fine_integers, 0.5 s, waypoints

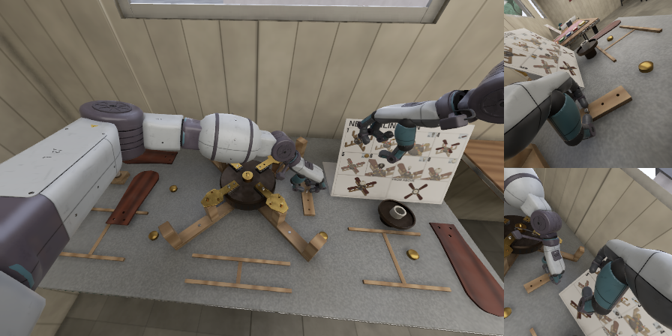R 645 -263 274, 1 0 -100, 85 52 1, 22, tips 24 28 133, 25 87 135, 9 54 92. L 663 -136 13, 1 -7 -100, -8 99 -7, 6, tips 24 -39 133, 26 -78 135, 9 -54 93. Base. Camera 217 13 620, 66 11 -75, 16 -99 0
64514,-26346,27434,15348,27320,129,2209,2435,2820,13340,2510,8721,13479,873,5415,9241,66323,-13563,1322,-1335,31317,-1063,643,2412,-3901,13286,2634,-7751,13543,882,-5417,9258,0,0,0

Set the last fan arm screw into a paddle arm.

64520,-26375,27399,15351,27323,132,2202,2440,2825,13340,2501,8715,13483,875,5416,9252,65967,-13370,1365,-1329,31320,-1057,662,2407,-3835,13304,2640,-7753,13474,882,-5420,9272,-7,-4,-2
